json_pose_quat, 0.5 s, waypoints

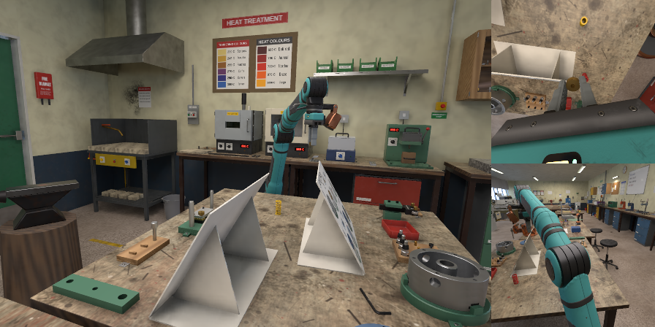R 645 508 343, 0 0 -100, -77 -63 0, 24. Base. Camera 1774 945 445, -81 -56 -17, -57 82 2
{"arm": {"position": [0.645, 0.508, 0.343], "rotation": [0.000, 0.904, -0.428, -0.001], "gripper": 0.024}, "base": [0.000, 0.000, 0.000]}

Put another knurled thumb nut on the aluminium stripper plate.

{"arm": {"position": [0.773, 0.343, 0.291], "rotation": [0.002, 0.904, -0.428, 0.002], "gripper": 0.000}}
